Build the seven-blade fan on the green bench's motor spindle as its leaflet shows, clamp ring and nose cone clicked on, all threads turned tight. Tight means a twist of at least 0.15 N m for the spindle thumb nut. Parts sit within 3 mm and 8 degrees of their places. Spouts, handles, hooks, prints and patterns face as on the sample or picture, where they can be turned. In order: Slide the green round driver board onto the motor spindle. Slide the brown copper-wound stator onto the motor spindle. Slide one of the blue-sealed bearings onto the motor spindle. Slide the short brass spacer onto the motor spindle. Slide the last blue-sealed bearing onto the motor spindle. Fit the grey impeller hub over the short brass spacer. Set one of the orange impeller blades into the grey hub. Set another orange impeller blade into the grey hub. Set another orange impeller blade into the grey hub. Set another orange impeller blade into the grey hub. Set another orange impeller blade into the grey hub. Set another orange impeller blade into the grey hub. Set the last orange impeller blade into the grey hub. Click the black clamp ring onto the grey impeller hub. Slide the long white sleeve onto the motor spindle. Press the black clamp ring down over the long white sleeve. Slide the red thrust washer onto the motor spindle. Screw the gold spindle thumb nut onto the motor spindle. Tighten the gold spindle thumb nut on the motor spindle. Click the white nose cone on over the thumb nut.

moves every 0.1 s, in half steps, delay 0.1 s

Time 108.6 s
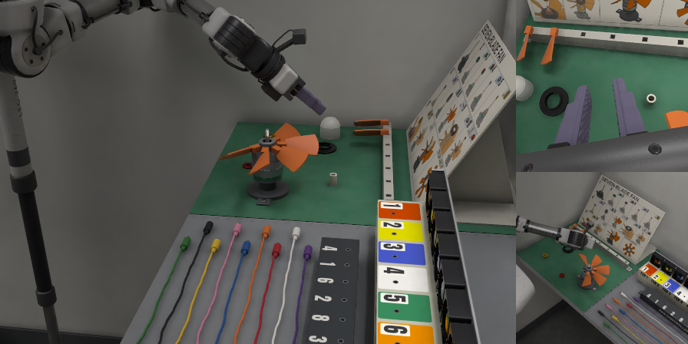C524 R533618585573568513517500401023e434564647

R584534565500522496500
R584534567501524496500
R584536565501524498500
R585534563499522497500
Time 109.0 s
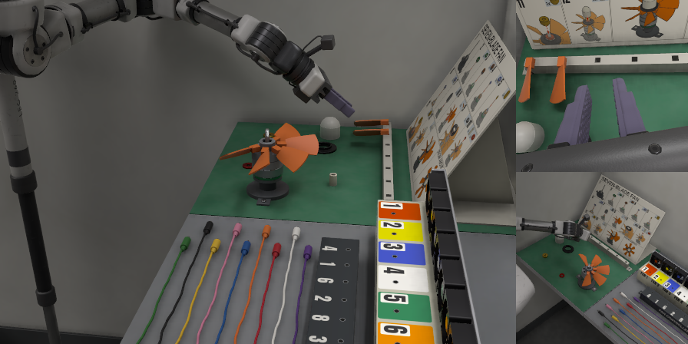C524 R550625599575566501501500400023e434569648

R583536562499522497500
R578538560500522496500
R561544547500516496500
R542552531499510497500
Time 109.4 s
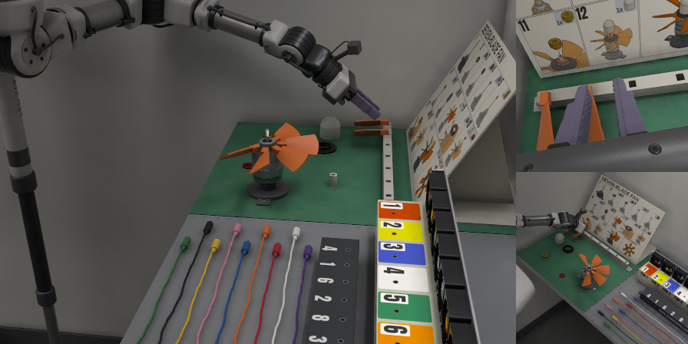C524 R566632611576564489486500401023e439575644

R521548512500506500500e516530487
R507536503e509516493
R501518498e503506497
Re503502499
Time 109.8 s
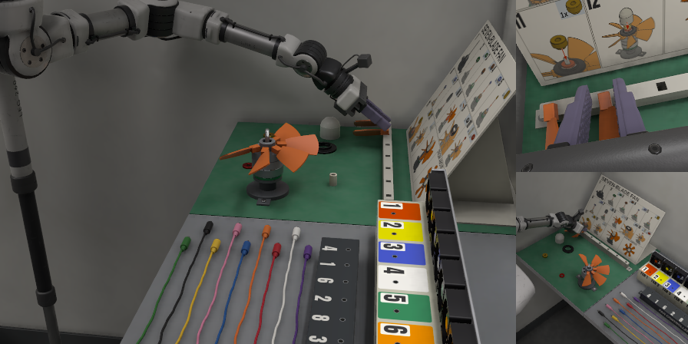C524 R570640614576564487483500401023e441579643

hold
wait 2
R500500500500500500477
hold
hold
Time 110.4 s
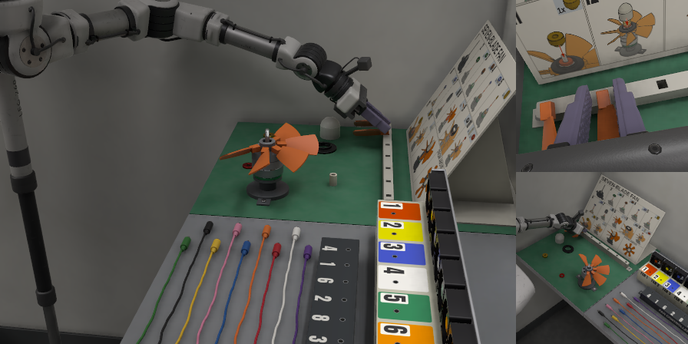C524 R570640614576564487483500401023e441579643

hold
hold
hold
R500494500
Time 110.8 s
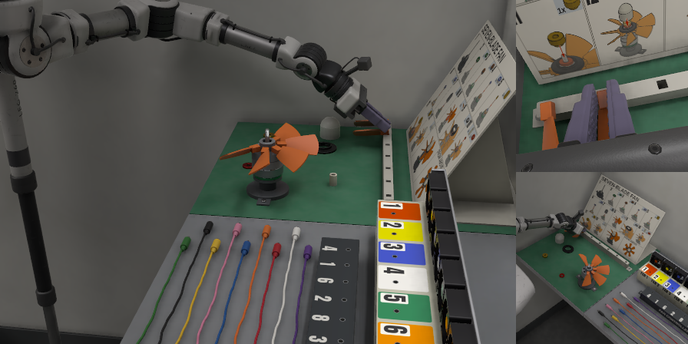C524 R570640614576564487483500401011e441579643

R500482500
R493466495
R480454486500502500500
R457448468499504502500
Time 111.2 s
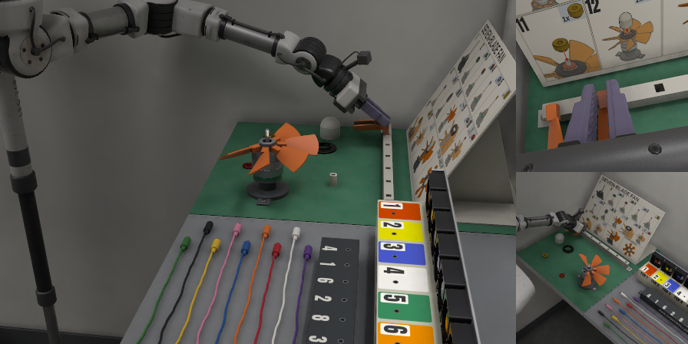C524 R569635613576564487483500402011e440576644

R432452454499506502500
R416458440499508504500e452452529
R411462436499510504500e451452526
R409462435500508504500e453452521
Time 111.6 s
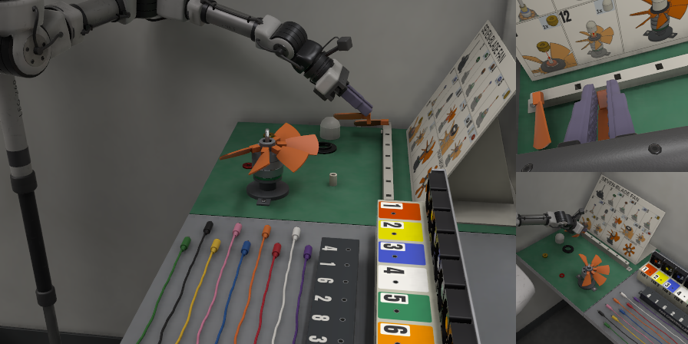C524 R553625602574565483478499402011e431567650

R409462435500508504500
R410462433500508504500
R409460435499510504500
R409460435499510504500
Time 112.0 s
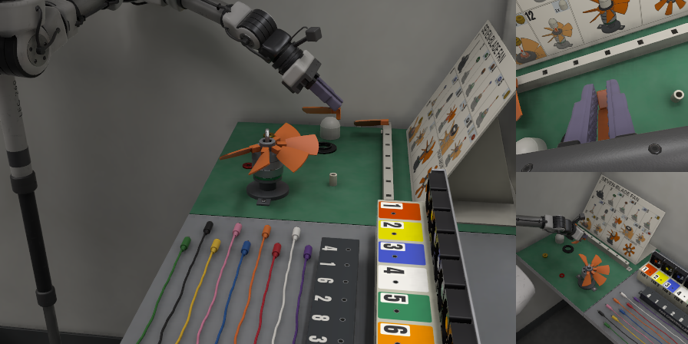C524 R535617589572567479473499404011e422559653

R409460435500508506500
R410462433500508506500
R410462433500508504500e469478507
R409466435500508504500e477500510
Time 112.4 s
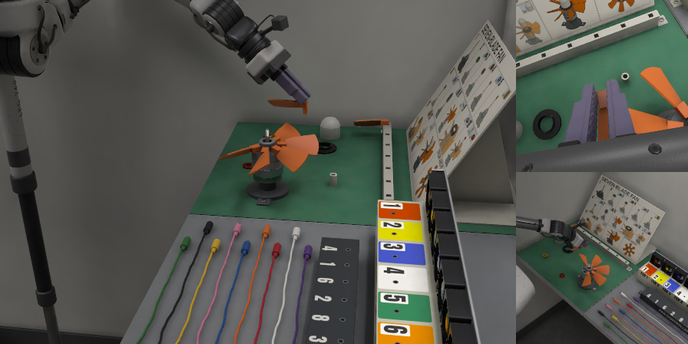C524 R517609576568569475467498405011e415552654

R409476435500508504500
R420496441499508504500
R436522454499506502500
R457544468499504502500
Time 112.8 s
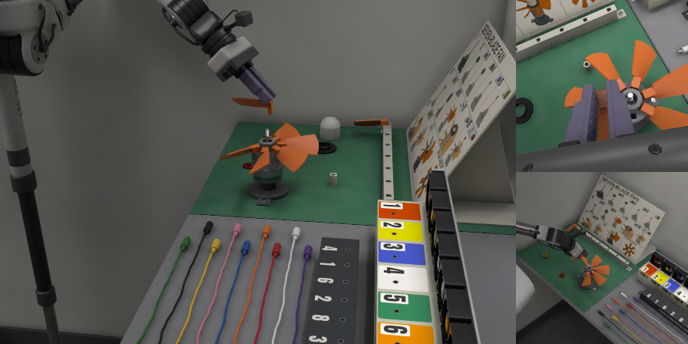C524 R500607565566570472463498407011e412553655

R474558479499504502500
R485558488
R493548495
R497530497
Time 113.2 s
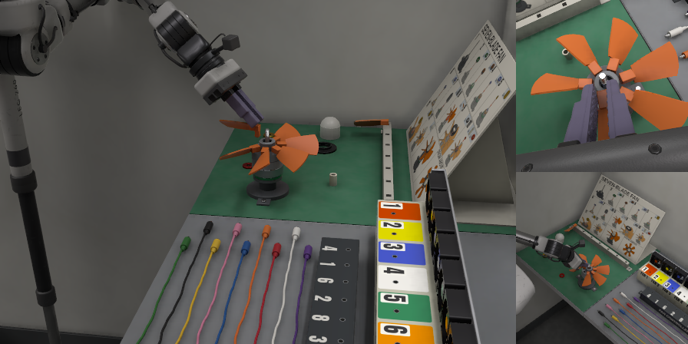C524 R497618562565570471461497408011e415560656

R498514499
hold
hold
hold
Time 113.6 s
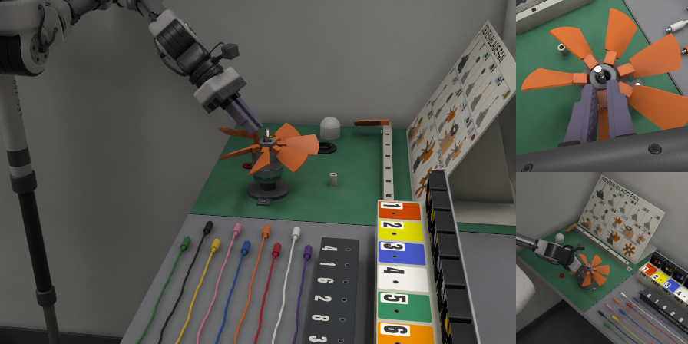C524 R496620562565570471461497408011e415562657

R501500498504500500500
R501502498507500498500
R501506496507500498500
R499508497504500500500
R498510499501500498500
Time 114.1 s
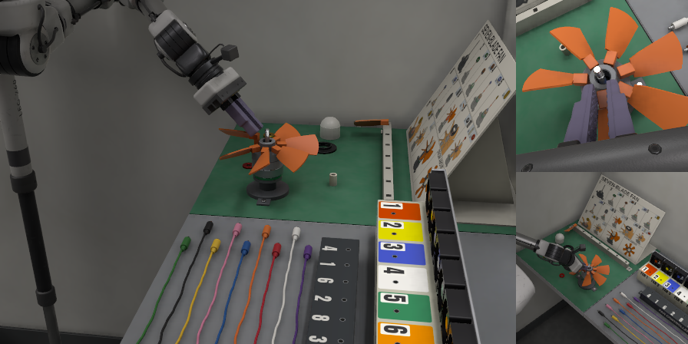C524 R496621561565571473461501408011e418561655

R497510501497500497500
R499510502495500496500
R499508502495500496500
hold
